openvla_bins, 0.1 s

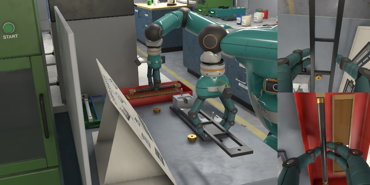R 70 -25 1483, 4 93 36, -26 -34 91, 8, tips 0 -13 145, 12 12 146, -12 12 146. L 195 91 915, 6 95 32, -96 14 -23, 50, tips 0 33 145, 12 -34 146, -12 -34 146. Base. Camera 1334, -6 -95 -32

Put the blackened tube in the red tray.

127 133 128 128 128 128 0 128 128 128 128 128 128 128 128 128 128 128 128 128 128 128 71 128 128 128 128 128 128 128 128 128 128 128 128
